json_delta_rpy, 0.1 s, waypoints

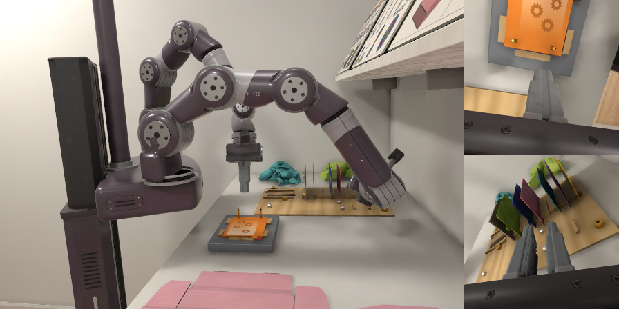R 558 -195 100, 36 91 -21, 80 -42 -43, 17. L 265 -84 100, -11 -23 -97, -91 42 0, 0. Base. Camera 13 -1036 356, 22 96 -16, 97 -24 -6

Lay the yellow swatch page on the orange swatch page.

{"right": {"position": {"x": 60.9, "y": 26.5, "z": 1.0}, "rotation": {"roll": -4.8, "pitch": -12.6, "yaw": 1.0}}, "left": {"position": {"x": -0.5, "y": 0.2, "z": 0.2}, "rotation": {"roll": 0.0, "pitch": 0.1, "yaw": 0.0}}, "base": {"forward": 0.7, "left": -0.1, "turn_left": 0.0}}
